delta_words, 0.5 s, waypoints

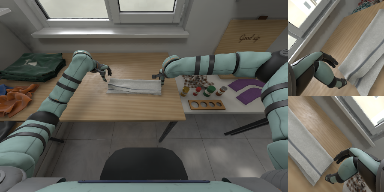R 108 437 421, 0 100 -3, -2 3 100, 45, tips 13 11 105, 18 68 105, 3 68 105. L -233 437 455, -1 100 -3, -24 -3 -97, 46, tips 13 -10 104, 17 -68 105, 3 -68 105. Base. Head 0 49. Camera 1381, 0 82 58, 100 0 0

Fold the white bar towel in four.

R right 27 up 8 near 2 tipaway 2 ccw 9 open 1t500500500i500501500m500500500 L left 43 up 9 near 5 tipaway 2 cw 16 tipright 1 open 1t500500500i500499499m500500500 B500500500 E499500
